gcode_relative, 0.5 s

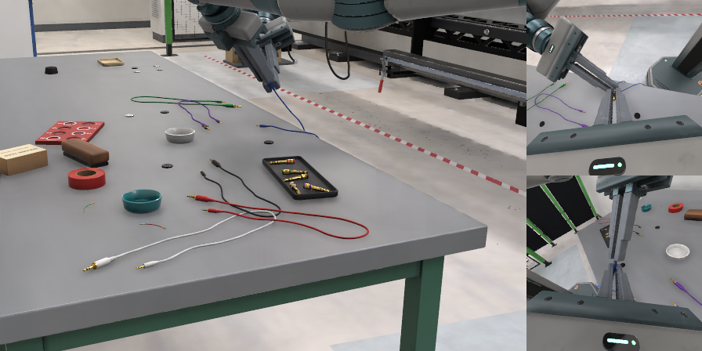R 696 -62 103, -27 82 -51, 90 3 -43, 7. L 706 -35 126, -33 -58 -74, -83 55 -5, 8. Base. Camera 447 1376 387, 17 -93 -32, -98 -18 1

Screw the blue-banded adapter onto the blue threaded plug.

T1 G91 G1 X0.0 Y0.0 Z0.0 A0.0 B0.0 C0.0 S0.2
T2 G91 G1 X-0.3 Y0.3 Z0.3 A-6.7 B-37.2 C-41.0 S7.9
